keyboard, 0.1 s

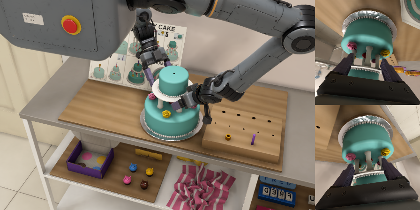R 109 890 1055, -35 73 58, -85 1 -53, 80. L 26 889 1190, 36 73 -58, 85 0 53, 80. Base. Camera 1054, 1 65 76, 100 -1 0

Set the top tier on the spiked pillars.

R> f1 x1 L> f1 x1
